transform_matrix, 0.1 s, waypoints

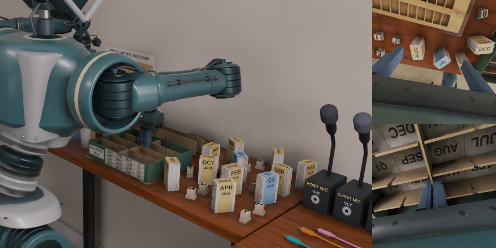R 369 0 843, 0 0 -100, 0 100 0, 2. L 379 339 983, -1 0 -100, 0 -100 0, 110. Base. Camera -620 -1021 1377, 72 63 -30, 67 -74 5
right matrix: -1.000 0.002 0.003 0.369 0.002 1.000 0.001 0.000 -0.003 0.001 -1.000 0.843; gripper: 0.002
left matrix: 1.000 0.000 -0.012 0.379 0.000 -1.000 0.003 0.339 -0.012 -0.003 -1.000 0.983; gripper: 0.110
base: 0.000 0.000 0.000

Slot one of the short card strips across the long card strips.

right matrix: -1.000 0.003 -0.002 0.369 0.003 1.000 0.003 0.000 0.002 0.003 -1.000 0.842; gripper: 0.022
left matrix: 1.000 0.001 0.001 0.379 0.001 -1.000 0.000 0.339 0.001 0.000 -1.000 0.983
